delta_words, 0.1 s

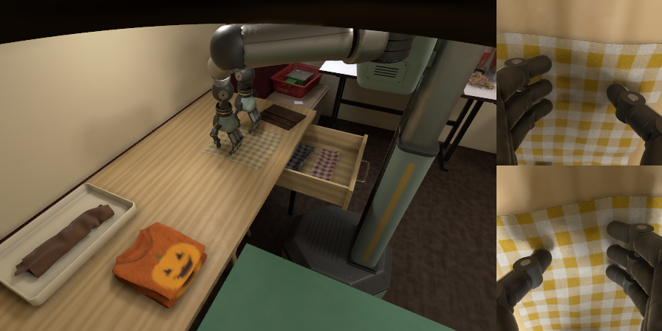R -7 639 1039, 1 100 1, 90 -1 -43, 50, tips 0 -35 145, 23 33 147, 0 33 147, -23 33 147. L -83 639 885, 1 100 0, -90 1 43, 50, tips 0 35 145, 23 -33 147, 0 -32 147, -23 -33 147. Base. Camera 1446, 0 64 77, 100 -1 0

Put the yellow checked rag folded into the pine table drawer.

R down 2 open 1t500500500i500501500m500500500r500501500 L down 2 open 1t500500500i500500500m500499500r500500500 B500500500
